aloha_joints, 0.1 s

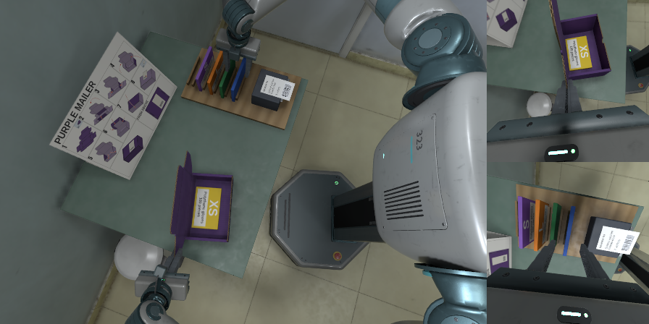R joints 41 70 -55 114 69 -84 -36, 488 -441 165, 4 -1 -100, -97 23 -4, 62. L joints 44 38 -45 89 79 -82 -56, 625 191 151, 0 -50 -87, -100 1 0, 2. Torso joints 888. Base. Camera 423 118 1055, 2 -24 -97, -100 -7 -1
[0.760, 0.666, -0.794, 1.555, 1.384, -1.430, -0.983, 0.02, 0.711, 1.214, -0.960, 1.992, 1.203, -1.459, -0.627, 0.48, 0.888, 0.000, 0.000, 0.000]

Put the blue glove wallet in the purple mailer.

[0.760, 0.665, -0.794, 1.554, 1.384, -1.430, -0.984, 0.00, 0.715, 1.231, -0.955, 1.948, 1.245, -1.473, -0.664, 0.48, 0.888, 0.000, 0.000, 0.000]
